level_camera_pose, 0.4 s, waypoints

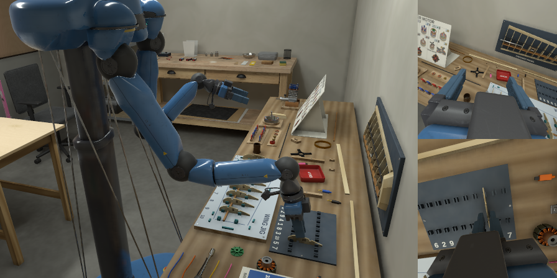R 275 703 874, 25 97 -8, -32 0 -95, 14. L 156 442 1495, 94 34 -6, -6 0 -100, 94. Base. Camera 752, -1 40 92, 100 2 0
R569676469525597492468500405014 L539610624594534494494500400094 B500500500

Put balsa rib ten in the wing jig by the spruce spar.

R570680468525597492468500405014
